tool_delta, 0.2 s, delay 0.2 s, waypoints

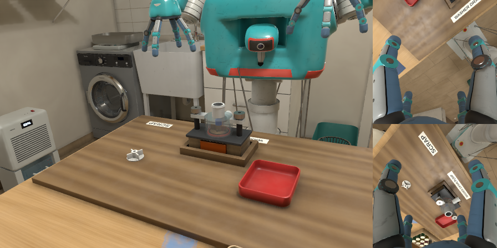R -58 119 834, 0 100 0, 92 0 -39, 126, tips 0 -73 123, 72 0 123, 0 72 123, -72 0 123. L 298 80 687, 0 100 0, -92 0 39, 126, tips 0 73 123, 73 0 123, 0 -73 123, -73 0 123. Base. Camera 383, -3 38 92, 100 7 0

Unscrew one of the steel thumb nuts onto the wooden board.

R496498503500500500500 L505501503500499500500 B566502440
